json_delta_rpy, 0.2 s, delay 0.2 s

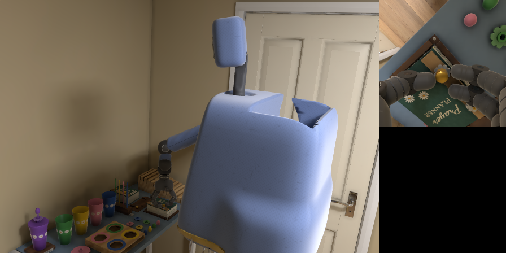R 648 -474 66, -1 1 -100, 69 72 0, 18, tips 0 -21 159, 15 20 161, -15 19 160. Base. Camera -346 992 1034, 48 -84 -26, -86 -51 6

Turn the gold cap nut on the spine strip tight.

{"arm": {"position": {"x": 0.6, "y": 2.5, "z": 0.3}, "rotation": {"roll": 0.1, "pitch": 0.0, "yaw": 21.1}}}
